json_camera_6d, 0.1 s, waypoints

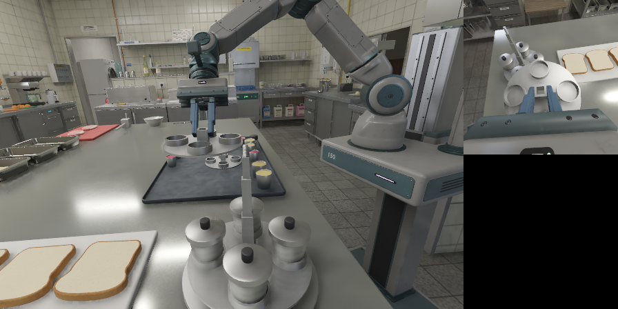R -62 -52 479, 3 93 -37, -100 4 2, 23. Camera 1170, -5 -94 -33
{"arm": {"position": [-0.062, -0.052, 0.479], "rotation": [-0.030, -0.369, -0.929, -0.999, 0.039, 0.017], "gripper": 0.023}}

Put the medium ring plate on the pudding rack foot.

{"arm": {"position": [-0.034, -0.080, 0.407], "rotation": [-0.007, -0.363, -0.932, -0.998, 0.055, -0.014], "gripper": 0.000}}
